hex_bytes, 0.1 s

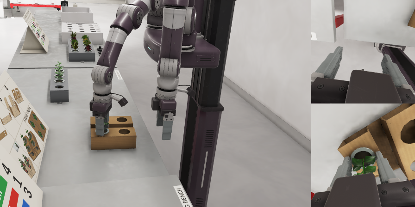R -166 629 1180, 1 100 1, 16 -1 99, 54. L 63 535 1026, 0 100 1, -19 -1 98, 87. Base. Camera 704, 3 39 92, 100 -7 0

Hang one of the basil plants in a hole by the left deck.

7FC80080B80080080074D80080080080080080013E800800800
